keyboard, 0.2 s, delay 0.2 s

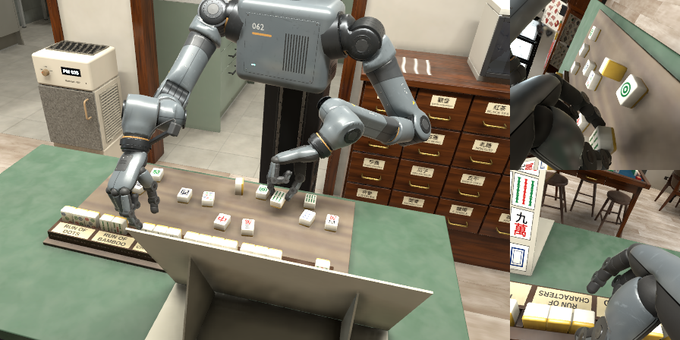R -208 587 733, 30 94 -14, -51 4 -86, 26, tips 16 17 123, 26 75 125, 6 43 75, -13 40 66. L 91 612 872, -21 90 -39, 97 13 -20, 12, tips 15 -26 123, 25 -65 125, 6 -44 70, -13 -40 62. Base. Camera 675, 3 53 85, 100 -5 0

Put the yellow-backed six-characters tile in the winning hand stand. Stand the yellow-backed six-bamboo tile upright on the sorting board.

L> a15 s4 i7 q4 l2 x12 middle 0 0 -2 ring 0 -1 -2
